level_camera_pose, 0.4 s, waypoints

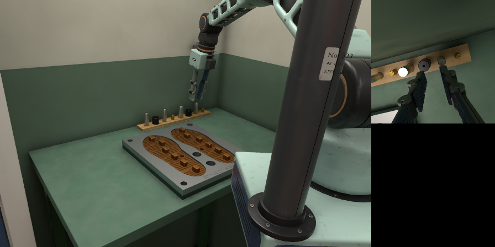R 62 330 1072, -11 98 14, 78 0 62, 28. Base. Camera 1284, 2 39 92, 100 -5 0
R515583518489598514578500562028 B500500500

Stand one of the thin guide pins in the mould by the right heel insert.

R517584525489598515579499562028
